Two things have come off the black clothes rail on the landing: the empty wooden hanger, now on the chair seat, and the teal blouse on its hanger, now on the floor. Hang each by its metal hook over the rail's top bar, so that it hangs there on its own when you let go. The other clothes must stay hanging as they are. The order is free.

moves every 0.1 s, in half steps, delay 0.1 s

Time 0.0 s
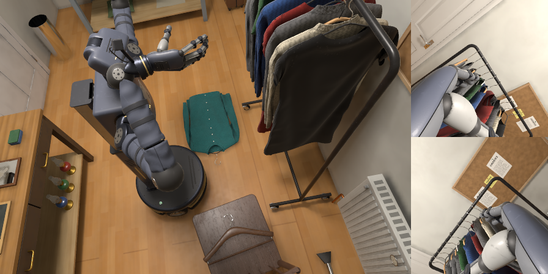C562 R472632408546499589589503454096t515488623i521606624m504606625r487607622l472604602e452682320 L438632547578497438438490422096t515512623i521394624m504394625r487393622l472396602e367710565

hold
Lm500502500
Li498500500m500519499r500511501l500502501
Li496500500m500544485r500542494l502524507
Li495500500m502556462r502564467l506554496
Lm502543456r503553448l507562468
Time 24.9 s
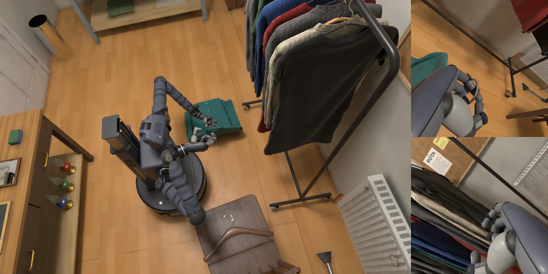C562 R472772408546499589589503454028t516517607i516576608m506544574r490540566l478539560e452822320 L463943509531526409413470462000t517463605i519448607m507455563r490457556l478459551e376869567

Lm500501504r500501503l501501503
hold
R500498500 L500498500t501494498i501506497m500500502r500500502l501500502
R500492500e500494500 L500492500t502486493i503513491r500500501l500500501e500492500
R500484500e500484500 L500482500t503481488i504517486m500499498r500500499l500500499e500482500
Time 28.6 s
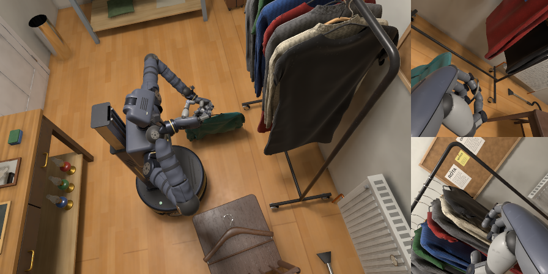C562 R472717408546499589589503454028t516517607i516576608m506544574r490540566l478539560e452767320 L463888509531526409413470462000t517460604i520450606m507456566r490458559l478459554e376814567

R500494498 L500492500t502493496i502507495m500500497r500499497l500499498
R500486498e500486500 L500484500t501498499i501503498m500500497l500499498e500486500
R498476500e500474500 L500474500t501503501i501498501r500499498e500474500
R498466500e500466500 L500466500m500499500r500499499e502466500
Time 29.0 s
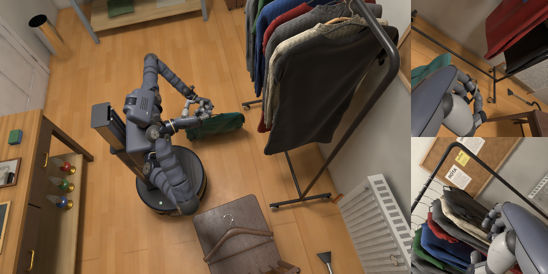C562 R472715408546499589589503454028t516517607i516576608m506544574r490540566l478539560e452764320 L463886509531526409413470462000t517460604i520450606m507455562r490457556l478458551e376810567

R500458498e500460502 L500458500t500503501m500500503r500500502l501501502e500460500
R500450498e500454504 L500448500t500498499i500503498m500501505r500501504l501502503e498450500
R498450500e500454502 L498450500t502489494i502511493e498452500
R498456500e500458500 L500456500t503481489i503517487m500500501r500501501e500458500
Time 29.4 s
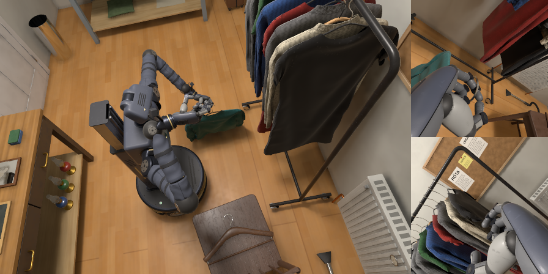C562 R472705408546499589589503454028t516517607i516576608m506544574r490540566l478539560e452755321 L463876509531526409413470462000t517462604i520449607m507456565r490458558l478459553e376800567

R500458500e500458500 L500458498t503482488i504517487m500499499r500500499l500499499e500458500
R500456500e500458500 L502454500t502486491i503513490m500500497r500499497l500499498e500456500
R500460498e500460500 L500458500t502491494i503509493m500500497e500458500
R498460498e500460500 L500458500t501496497i502505497m500500497r500499498l500499498e500460500
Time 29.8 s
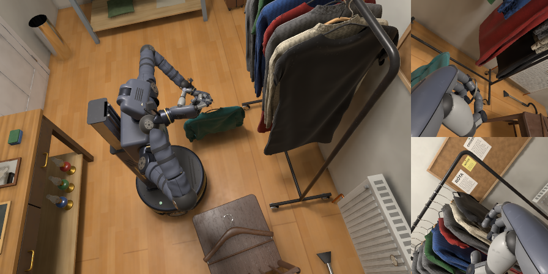C562 R472696408546499589589503454028t516517607i516576608m506544574r490540566l478539560e452746321 L463867509531526409413470462000t518460604i520450606m507456564r490457557l478459552e376791567

R500460500e500460500 L500460500t500501500i501500500m500499497r500499498l500499498e500460500
R500458500e500458500 L498458500t500504501i500498501e500460500
R500456500e500458500 L500456500i497497501m500500502r500500501l501500501e500458500
R498460498e500460500 L500460500m500501504r500501503l501501503e500460500
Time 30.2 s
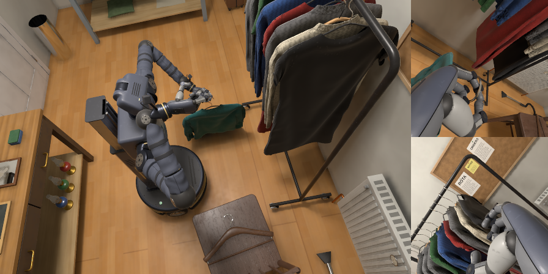C562 R472687408546499589589503454028t516517607i516576608m506544574r490540566l478539560e452737321 L463858509531526409413470462000t518462604i521448607m507455561r490456555l478458550e376782567

R498460498e500460500 L500458500t501494497i501506496m500501506r500502504l501502504e500460500
R500460500e500460500 L498458498t502485492i503514490m500500503e500458500
R500460500e500460500 L500458500t503480488i504518486m500500501r499500500l501500500e500458500
R500460500e500460500 L500460500t502485491i502514490m500500497r500499497l500499498e500462500
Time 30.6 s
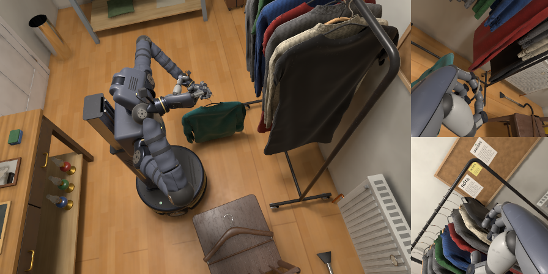C562 R472678408546499589589503454028t516517607i516576608m506544574r490540566l478539560e452728321 L463849509531526409413470462000t518460603i521450606m507456566r490458559l479460554e376773567

R500460498e500460500 L500460500t502489494i503511493m500500497e500460500
R498462498e500460498 L500460500t502494497i502506496m500500497l500499498e500460500
R498458500e500458500 L500456500t501499499i501502499m500500497r500499498l500499498e500458500
R500460500e500460500 L498460500t501503501i501498501r499499498e500460500
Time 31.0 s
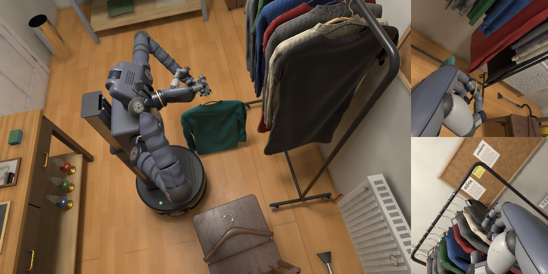C562 R472669408546499589589503454028t516517607i516576608m506544574r490540566l478539560e452719321 L463840509531526409413470462000t517460604i520450606m507456563r490457556l478458551e376765567

R500466500e500464498 L500464500m500499500r499500500l500500501e502464500
R500474498e500468494 L500474500t500503501m500500503r500501503l501501502e504472500
R500484498e500480496 L502482500t500497499i500504498m500500505r500502504l501502504
Lt501488493i502512492
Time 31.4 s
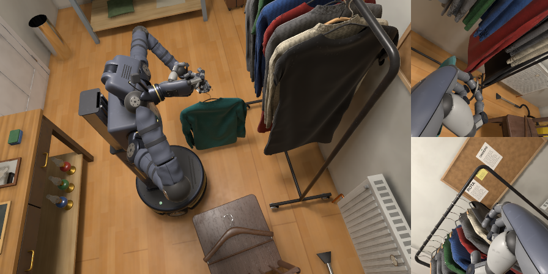C562 R472663408546499589589503454028t516517607i516576608m506544574r490540566l478539560e452713320 L463834509531526409413470462000t518463605i520448607m507455563r490457556l478458551e376759567

Lt503481488i504518486m500500501r500500501l500500501
Lt503484490i504515489m500500497r500499498l500499498
Lt502489494i503510493
Lt501494497i502506496r500499497l500499498
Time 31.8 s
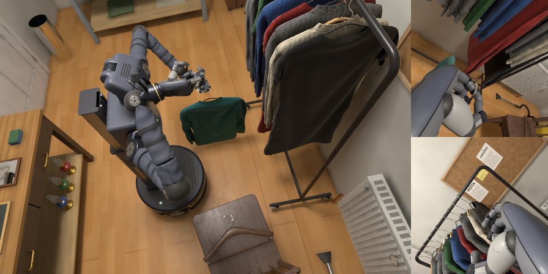C562 R472662408546499589589503454028t516517607i516576608m506544574r490540566l478539560e452713320 L463833509531526409413470462000t517460604i520450606m507456564r490458558l478459552e376759567

Lt501499499i501501499m500499497l500499498
R500500500 Lt500503501i500498501r500499498
R504504502502498504500 Lm500500501r499500500l501500500
R506508504503496508500 Lm500501504r500501502l501501502
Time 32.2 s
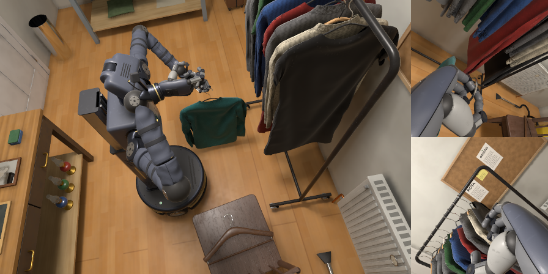C562 R472662408546499589589504454028t516517607i516576608m506544574r490540566l478539560e452713320 L463833509531526409413470462000t517462604i520449607m507455561r490457555l478458550e376759567

R510512505505494510500 Lt501495497i502505496m500501505r500501504l501502504
R514518505507494514500 Lt502487492i503513490
R517522507507492518500 Lt503480487i504518485m500500501r500500501l500500501
R519526509510490521500 Lt502485491i502514490m500500497r500499497l500499498
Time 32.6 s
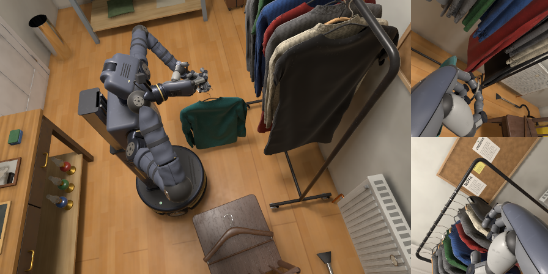C562 R475666409542499591590514459028t516517607i516576608m506544574r490540566l478539560e454715320 L463833509531526409413470462000t517460603i521450606m507456566r490458559l478460554e376759567

R521532510512490523500e518524503 Lt502490494i502510493r500499497
R523536510512490527500e520526505 Lt502495497i502506496l500499498
R525540512514488531500e518528503 Lt501500499i501502499m500499497r500499498l500499498
R525542512517486535500e518532501 Lt501503501i501498501r500499498
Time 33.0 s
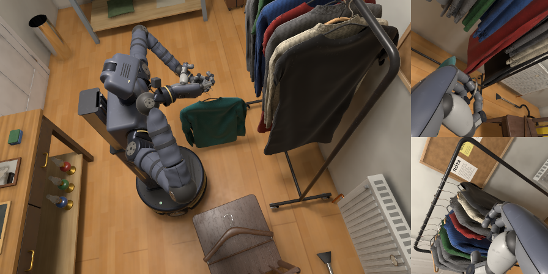C562 R479672412536499593589531466028t516517607i516576608m506544574r490540566l478539560e457719321 L463833509531526409413470462000t517460604i520450606m507456563r490457556l478459551e376759567

R523546512517486539500e520536503 Lt501503501m500499501r499500500l501500500
R525552512519488543500e518538503 Lm499501504r500501502l501501502
R525554512522488547500e518544501 Lt501495498i501505497m499501505r500502504l501502504
R523556512522488551500e518548501 Lt502486493i502513491
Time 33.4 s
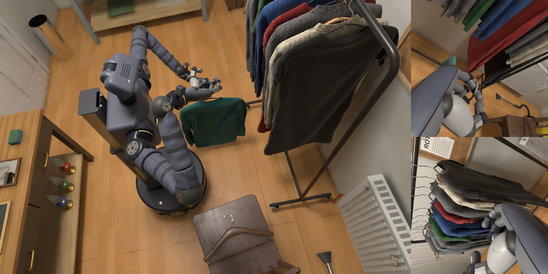C562 R485684415527494596575563483028t516517607i516576608m506544574r490540566l478539560e462730321 L463833509531526409413470462000t518463604i520448607m506456564r490457557l478459551e376759567

R521558510522488553500e514548499 Lt503480488i503518486m500500501r500500501l500500501
R519560509524488556500e512556497 Lt502485491i502514490m500500497r500499497l500499498
R517562507527488560500e510560499 Lt502490494i503510493r500499497
R516562505527490564500e506560498 Lt502495497i502506496l500499498
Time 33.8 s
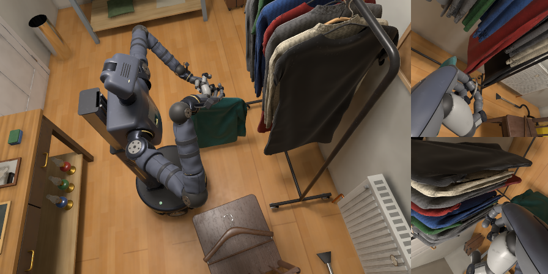C562 R489696418522487597543590502028t516517607i516576608m506544574r490540566l478539560e465742321 L463833509531526409413470462000t517460604i520450606m506456564r490458557l478459552e376759567

R514562503525492566500e504562498 Lt501500499i501502499m500499497r500499498l500499498
R512562501525492570500e498562496 Lt501504501i501498501r500499498l500499498
R512560499528494574500e496564498 Lt500503501m500499501r499500500l501500500
R512558495528496576500e490568495 Lm500501504r500501503l501501502
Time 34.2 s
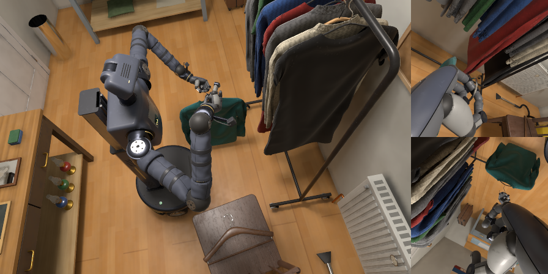C562 R492710418525480595492597523028t516517607i516576608m506544574r490540566l478539560e464756320 L463833509531526409413470462000t518462604i520449607m506455561r490457555l478458550e376758567

R509560491528496578500e483570493 Lt501495498i501505497m500501505r500502504l501502504
R509558487526496580500e479568494 Lt502486492i502513490r500501503
R509556483526496582500e473568492 Lt503480487i503518485m500500501r500500501l500500501
R511554481526496586500e469566492 Lt502485490i502514489m500500497r500499498l500499498
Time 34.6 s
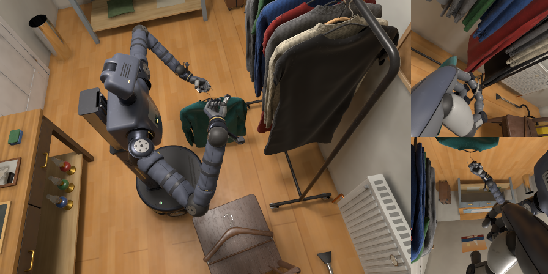C562 R495723416535480591439569539028t516517607i516576608m506544574r490540566l478539560e460771318 L463833509531526409413470462000t517460604i520450606m506456566r490458559l478460554e376759567

R512554477527496588500e465564493 Lt502490494i502510493
R514552471527496588500e459562491 Lt502495497i502506496r500499497
R514552467527498588500e453558489 Lt501500499i501502499m500499497r500499498l500499498
R515554463527498588500e449554490 Lt501503501i501498501r500499498
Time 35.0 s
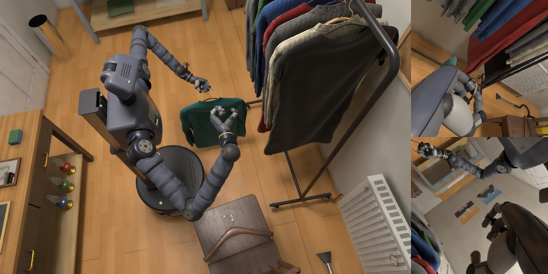C562 R498735410544489589411507545028t516517607i516576608m506544574r490540566l478539560e451784316 L463833509531526409413470462000t517460604i520450606m506456563r490457556l478459551e376759567

R517556459527496588500e445550490 Lt500503501m500499501r499500500l501500500
R519556454527496588500e441544488 Lt500502501m500501504r500501502l501501502
R520556450529496588500e439538486 Lt501495498i501505497m500501505r500502504l501501504
R520560446531496588500e435534487 Lt502487493i502513491r500501503
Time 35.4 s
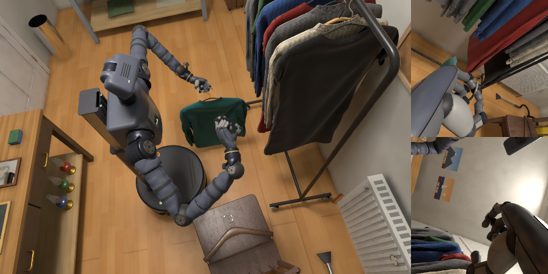C562 R502747401544503590428441537028t516517607i516576608m506544574r490540566l478539560e438794313 L463833509531526409413470462000t517463604i520448607m506456564r490458557l478459551e376759567

R520562442530498586500e433528487 Lt503480488i503518486m500500501r500500501l500500501
R517568439530498584500e431522487 Lt502485491i502514490m500500497r500499497l500499498
R506598449517496573500e433512485 Lt502490494i503510493r500499497
R473654484479490548500e442496478 Lt502495497i502506496
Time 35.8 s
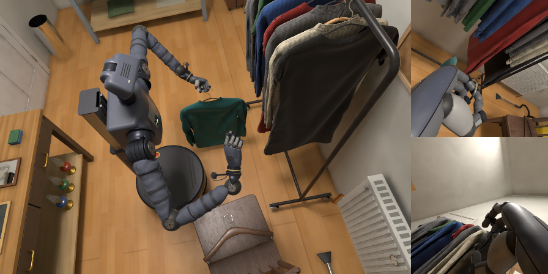C562 R506763388538510592481404518028t516517607i516576608m506544574r490540566l478539560e423798310 L463833509531526409413470462000t517460604i520450606m506456564r490458557l478459552e376758567

R437690511445478520500e456484477 Lt501500499i501502499m500499497r500499498l500499498
R416700508432470507500e468478478 Lt501504501i501498501r500499498
R403694489430464507500e474474478 Lm500499501r499500500l501500500
R393688468431462513500e478472480 Lt500502501m500501504r500501503l501501502
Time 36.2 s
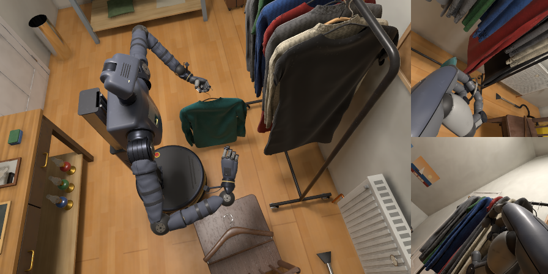C562 R491805388519549585490415552028t516517607i516576608m506544574r490540566l478539560e415795305 L463833509531526409413470462000t517462604i520449607m506455561r490457555l478457550e376759567

R404686443434474525500e479476484 Lt501495498i501505497m500501505r500502504l501502504
R450680423441510546500e473494492 Lt501486493i502513491r500501503
R510652419458554557500e468514504 Lt503480487i503518485m500500501r500500501l500500501
R546618420476582556500e465522511 Lt502485490i502514489m500500497r500499498l500499498
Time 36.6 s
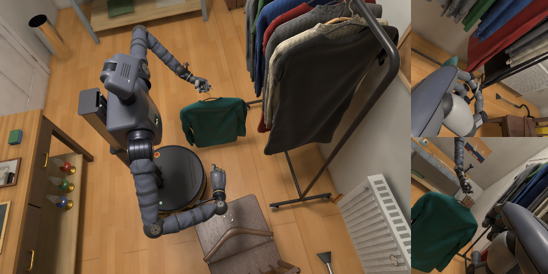C562 R475841376498581559500441581028t516517607i516576608m506544574r490540566l478539560e410792303 L463833509531526409413470462000t518460604i521450606m506456566r490459559l479459553e376759567

R554600416486590549500e463522513 Lt502490494i503510493
R545592406491590545500e461522513 Lt502495497i502506496r500499497
R530588397495588538500e461518513 Lt501500499i501502499m500499497l500499498
R514582393499586534500e459516513 Lt500503501i500498501r500499498
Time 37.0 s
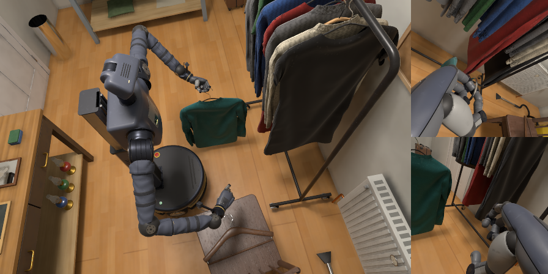C562 R486868354498587550575468558028t516517607i516576608m506544574r490540566l478539560e401799307 L463833509531526409413470462000t517460604i520450606m506456563r490457556l478458552e376759567

R502578392498582530500e461514515 Lt500503501m500499501r499500500l501500500
R490572390498576526500e463512515 Lt500502501m500501504r500501502l501501502
R480564393499572520500e465510513 Lt501495498i502505497m500501505r500501504l501502503
R472558396499568516500e467510510 Lt502487493i503513491r500501503
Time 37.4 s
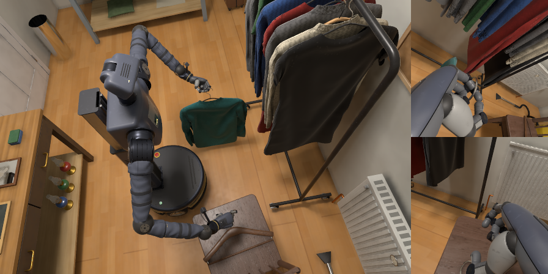C562 R485885330508587548599489505028t516517607i516576608m506544574r490540566l478539560e393802310 L463833509531526409413470462000t517463605i519447607m506456564r490458557l479458552e376759567

R465550402499562512500e471508510 Lt503480487i504519485m500500501r500500501l500500501
R461542409499556510500e473504510 Lt502485491i502514490m500500497r500499497l500499498
R460536417497550508500e477504510 Lt502490494i502510493r500499497
R460528427496542506500e479504510 Lt502495497i502506496
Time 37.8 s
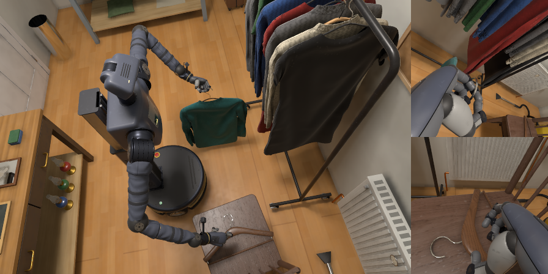C562 R478895309519589542592498461028t516517607i516576608m506544574r490540566l478539560e387803312 L463833509531526409413470462000t517460604i520450606m506456564r490458557l478459552e376759567

R461524437496536504500 Lt501500499i501502499m500499497r500499498l500499498
R464520447498532502500 Lt501503501i501498501
R469514458498526502500 Lt501503501m500499501r499500500l500500501
R476510468498520502500 Lm500501504r500501503l501501503
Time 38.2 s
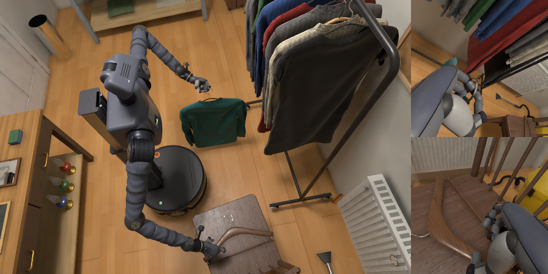C562 R470901295527590534579500438028t516517607i516576608m506544574r490540566l478539560e383803313 L463833509531526409413470462000t517462604i520449607m506455561r490457555l478458550e376759567

R484506479498512500500 Lt501495498i501505497m500501505r500502504l501502504
R491504489498506500500 Lt502486493i502513491r500501503
Lt503480487i503518485m500500501r500500501l501500500
Lt502485490i502514489m500500497r500499498l500499498
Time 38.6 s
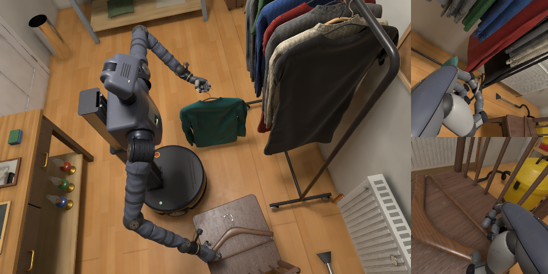C562 R467902291529591531574500432028t516517607i516576608m506544574r490540566l478539560e382803314 L463833509531526409413470462000t517460604i520450606m506456566r490458559l479460554e376759567

R498500500 Lt502489493i503511492
Lt502494497i502507496r500499497l500499498
R502504502500500502500 Lt501499499i501502499m500499497l500499498
R507516508493502509500 Lt500503501i500498501r499499498
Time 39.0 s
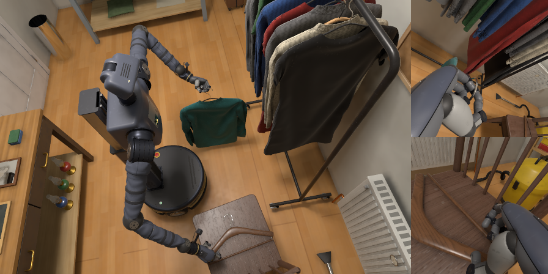C562 R467902291529591531574500432028t516517607i516576608m506544574r490540566l478539560e383803313 L463833509531526409413470462000t517460604i519450606m506456563r490457556l478458551e376759567

R507530514485502513500 Lt500504501m500499500r499500500l501500500
R505538514481502517500 Lt500503501i500499500m500501504r500501502l501501502
R501542512481504519500e575486478 Lt501496498i501505497m500501505r500501504l501502503
R498542504483504517500e554508500 Lt502487493i503513492m500501504r500501503l500501503
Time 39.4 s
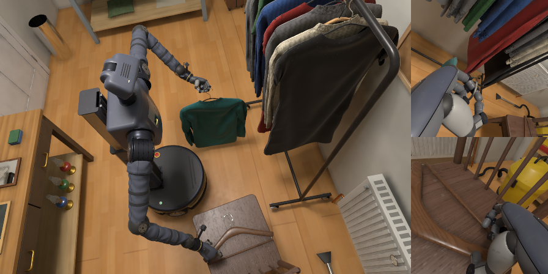C562 R468909294520596520572500431028t516517607i516576608m506544574r490540566l478539560e397798306 L463833509531526409413470462000t517463605i519448607m506456564r490458557l479459551e376759567

R499544508487502513500e537524515 Lt503480487i504518486m500500501r500500501l500500501
R502538506492500507500 L498498500t503484490i504515489m500499498r500499497l500499498
R500534504 Lt502489494i503510493m500500497r500499497
R500528500 Lt501494497i502506496m500500497
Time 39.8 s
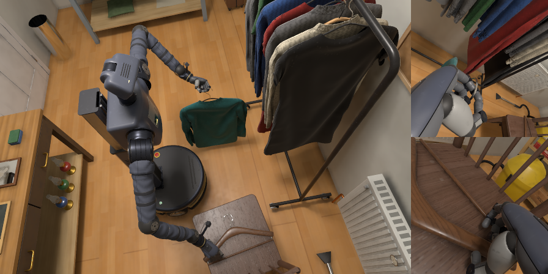C562 R467918294513598512571500430028t516517607i516576608m506544574r490540566l478539560e402804311 L463833509531526409413470462000t517460604i520450606m507455565r490458557l478459552e376758567

R500522500 Lt501499499i501502499m500500497r500499498l500499498
R500512500 Lt500503501i500498501r500499498
R498504500 Lt500503501m500499500r500499500l501500500
R500500500 Lm500500503r500501503l501501502
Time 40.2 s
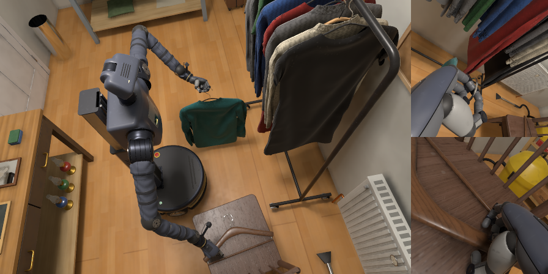C562 R467922294513598513571500430028t516517607i516576608m506544574r490540566l478539560e402808314 L463833509531526409413470462000t517462604i520449607m507455561r490457555l478458550e376758567

Lt501496498i501504497m500501505r500502504l501502504
Lt502487493i503512491
Lt503480487i504518485m500500501r500500501l500500501
R500506500 Lt503484490i504515489m500499498r500499498l500499498
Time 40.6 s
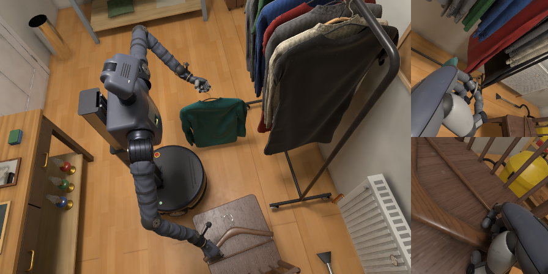C562 R467922294513598513571500430028t516517607i516576608m506544574r490540566l478539560e402808314 L463833509531526409413470462000t517460604i520450606m507456566r490458559l479460554e376758567

R500510500 Lt502490494i503511493m500500497
R500512500 Lt501494497i502507496m500500497r500499498l500499498
R500512500 Lt500499499i501502499m500500497r499499498l500499498
R500512500 Lt500504501i500498501r499499498
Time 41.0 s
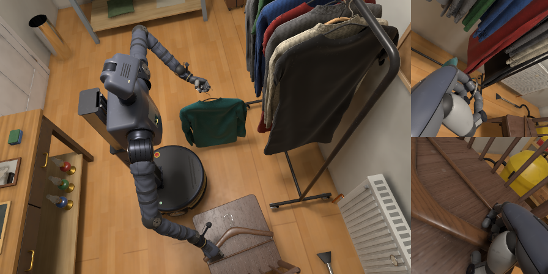C562 R467924294513598513571500430028t516517607i516576608m506544574r490540566l478539560e402810316 L463833509531526409413470462000t517460604i519450606m507456563r490457557l478458551e376758567

R498516500 Lm500499501r500500499l501500500
Li500499500m500500503r500501502l501501502
Lt501496498i501504497m500501505r500502504l501502504
R500512502 Lt502487493i503512492m500501504
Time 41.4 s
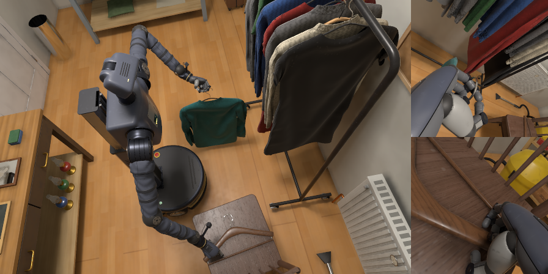C562 R467924294512598513571500430028t517517606i516576607m506544574r490540566l478539560e403811317 L462833509531526409413470462000t517463605i519448607m507455564r490457557l478459551e376759567

R500510502 Lt503480487i504518486m500500501r500500501l500500501
Lt503484490i504515489m500499497r500499498l500499498
Lt502488493i503512492m500500497
Ri499501500 Lt501492496i502508495m500500497r500499497l500499498
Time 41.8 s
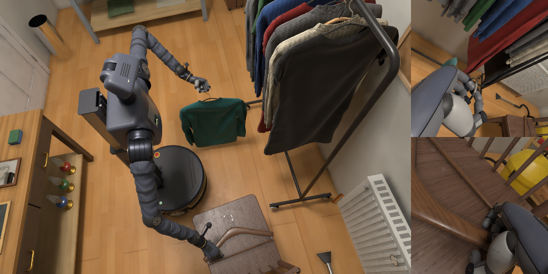C562 R467924294512598513571500430028t517517606i516576607m506544574r490540566l478539560e403810317 L462833509531526409413470462000t517461604i519449606m507455564r490458558l478459552e376759567

Rt498499500 L502498498t501497499i501504498m500499497l500499498
Lt500501500i501500500m500499497r500499498l500499498
Rt498499501 Lm500499501r500499500l501500500
Lt500501500m500501504r500501502l501501502
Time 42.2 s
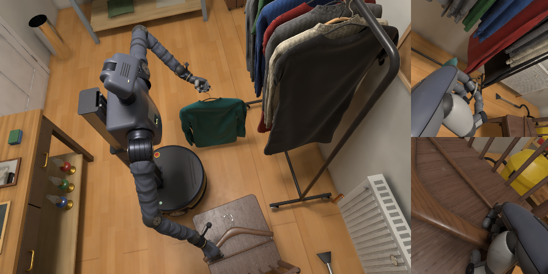C562 R467924294512598513571500430028t517517606i516577607m506544574r490540566l478539560e403810317 L462833509531526409413470462000t517461605i520449607m507455561r490457555l478458550e376758567

Lt500499500i500501499m500501505r500502504l501501504
Rt498500500 Lt501490495i501509494m500501504l501501503
R500510500498500500500t500505500i501495500 Lt503483489i503516488m500500502
Lt503481488i504517487m500500499r500499499l500500499
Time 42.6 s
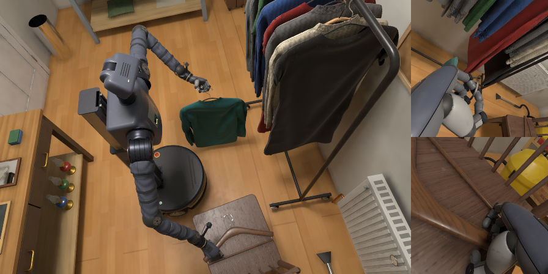C562 R467924294512598513571500430028t517517606i516577607m506544574r490540566l478539560e403810317 L462833509531526409413470462000t517461604i520449606m507456566r490459559l479459553e376759567

Lt503486491i504514490m500500497r500499497l500500498
Ri501495500 Lt502491495i502509494
Rt500504500i500495500 Lt501496497i501504497m500500497r500499498l500499498
Rt499501500 Lt501502500i501500500m500500497r500499498l500499498
